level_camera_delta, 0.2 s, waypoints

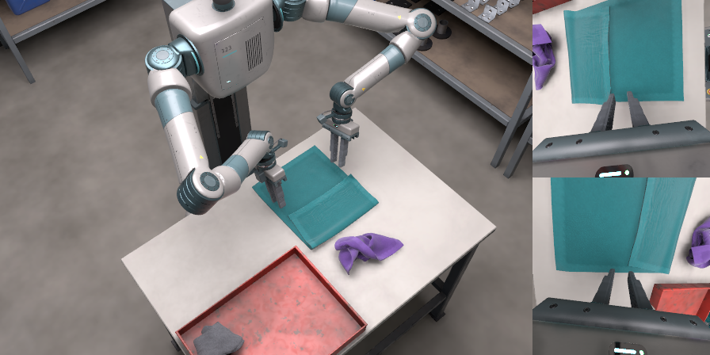R -52 1621 1031, 18 95 -24, 58 -30 -76, 31. L 160 1622 1192, -5 94 -34, -66 23 71, 28. Base. Camera 1690, -5 82 57, 100 6 0

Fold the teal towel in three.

R464491551516500516500 L462491550530505501503 B500500500
